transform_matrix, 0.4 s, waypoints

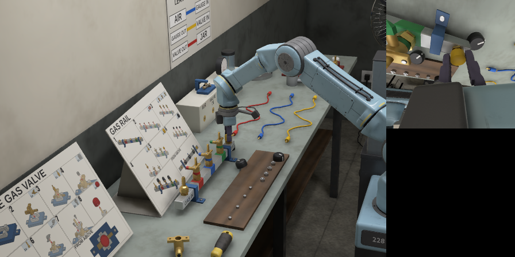R -193 -598 72, 0 -1 -100, -86 -51 0, 25. Base. Camera 1588 69 925, -84 -38 -39, -39 92 -5
matrix: 0.509 -0.861 0.002 -0.193 -0.861 -0.509 -0.006 -0.598 0.006 0.002 -1.000 0.072; gripper: 0.025
base: 0.000 0.000 0.000

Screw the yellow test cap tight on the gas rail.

matrix: -0.346 -0.938 0.007 -0.192 -0.938 0.346 -0.003 -0.608 0.000 -0.007 -1.000 0.072; gripper: 0.000
